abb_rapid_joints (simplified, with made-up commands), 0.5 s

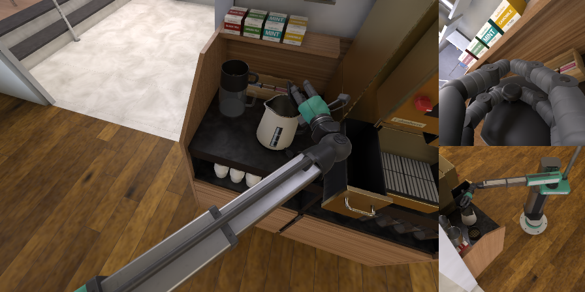R joints 82 197 219 86 -60 46, 401 -979 275, 92 -38 -6, -31 -65 -70, 0, tips 18 -8 146, 18 5 146, -18 14 147, -18 -14 146. Torso joints 889. Camera 55 -499 703, 50 -25 -83, -44 -90 1
MoveAbsJ [82.1,196.7,218.6,86.2,-60.1,46.3], v10, fine, tool0;
g_MoveTo 0.0;
Set_thumb [18.5,-7.6,146.1];
Set_index [18.4,5.1,146.3];
Set_middle [-18.4,13.9,146.9];
Set_ring [-18.4,-14.0,146.4];
Set_torso [889.0];

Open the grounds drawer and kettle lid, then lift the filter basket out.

MoveAbsJ [83.7,212.9,234.3,88.0,-63.9,67.0], v150, fine, tool0;
g_MoveTo 0.4;
Set_thumb [18.5,-5.4,145.0];
Set_index [18.4,0.9,144.3];
Set_middle [-18.4,7.7,144.2];
Set_ring [-18.4,-8.4,144.4];
